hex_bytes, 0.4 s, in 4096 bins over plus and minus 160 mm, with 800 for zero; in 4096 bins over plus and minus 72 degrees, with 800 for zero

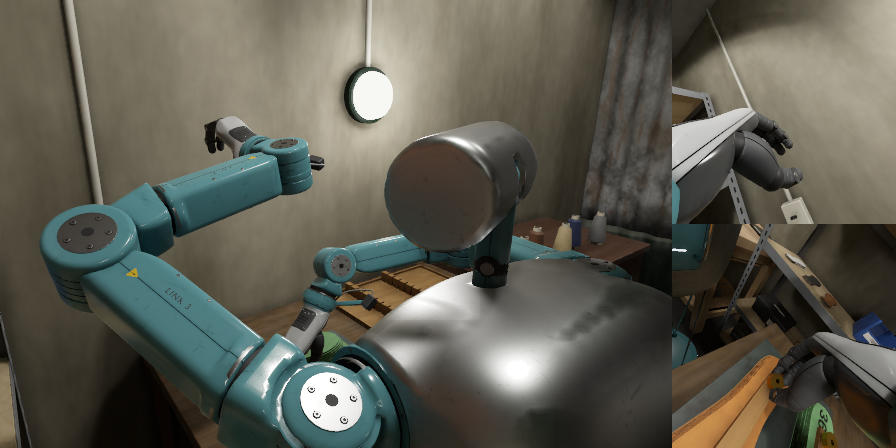R -57 539 737, 1 100 1, -66 1 -75, 14, tips 13 31 124, 24 62 125, 6 57 124. L -203 144 846, -48 55 69, 50 81 -30, 31, tips 15 -24 125, 24 -70 125, 6 -70 125. Base. Camera 614, 0 30 95, 100 0 0

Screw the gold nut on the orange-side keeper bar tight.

80F7FB80A8017FCBB6FED800800800800800800800800800800800800800800800AB5800800800800800800800800800800800800
